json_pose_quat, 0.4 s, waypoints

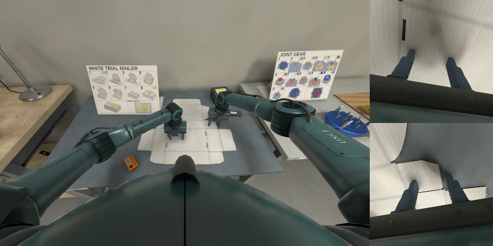R 588 -182 15, 0 8 -100, -1 -100 -8, 52. L 491 48 15, 0 0 -100, -1 -100 0, 60. Base. Head 0 50. Camera 103 0 601, 65 0 -76, 0 -100 0
{"right": {"position": [0.588, -0.182, 0.015], "rotation": [0.041, -0.999, 0.006, 0.000], "gripper": 0.052}, "left": {"position": [0.491, 0.048, 0.015], "rotation": [0.001, -1.000, 0.004, -0.001], "gripper": 0.060}, "base": [0.000, 0.000, 0.000], "head": [0.000, 0.871]}

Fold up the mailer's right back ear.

{"right": {"position": [0.588, -0.167, 0.025], "rotation": [0.052, -0.999, 0.004, 0.003], "gripper": 0.050}, "left": {"position": [0.490, 0.047, 0.004], "rotation": [0.002, -1.000, 0.004, 0.002]}}
